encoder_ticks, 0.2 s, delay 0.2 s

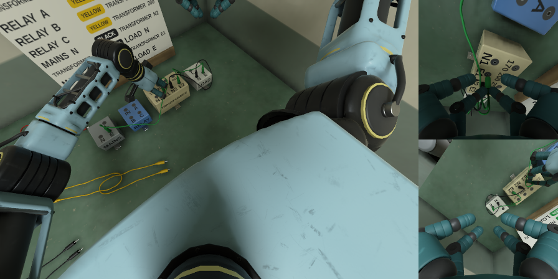R joints 118 65 -100 98 104 -104 -13, 458 -333 331, 0 -1 -100, 68 73 -1, 33, tips 19 -24 109, 19 24 109, -19 17 131, -19 -17 131. L joints 70 -7 -77 56 68 -69 -101, 532 -152 113, 14 -34 -93, 94 34 2, 32, tips 19 24 109, 19 -24 109, -19 -9 130, -19 9 131. Torso joints 772. Base. Head -40 68. Camera 97 -39 597, 29 -24 -93, -64 -76 0
3393,2784,912,3166,3230,864,1899,33,19,-24,109,19,24,109,-19,17,131,-19,-17,131,2847,1970,1173,2682,2824,1258,901,32,19,24,109,19,-24,109,-19,-9,130,-19,9,131,772,0,0,2048,1592,2817

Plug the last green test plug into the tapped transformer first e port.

3393,2783,912,3163,3230,864,1897,33,19,-24,109,19,24,109,-19,17,131,-19,-16,130,2836,1961,1168,2662,2819,1270,892,32,19,24,109,19,-24,109,-21,1,126,-20,-2,126,772,0,0,2048,1592,2817
